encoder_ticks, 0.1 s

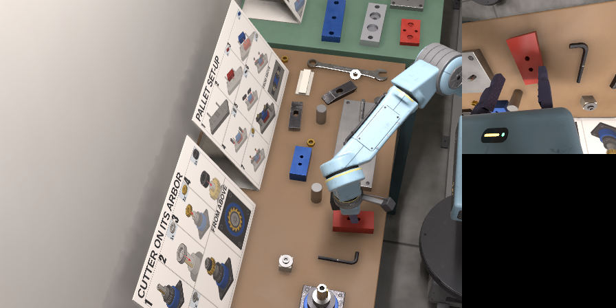R joints -32 39 23 77 -33 89 22, 439 411 69, -19 -3 -98, -10 100 -1, 60. Torso joints 445. Base. Camera 419 1350 1617, 19 -56 -81, -97 -22 -7
1689,2494,2313,2920,1668,3066,2293,60,445,0,0,2048

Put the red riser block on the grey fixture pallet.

1682,2508,2312,2915,1666,3055,2293,60,445,0,0,2048
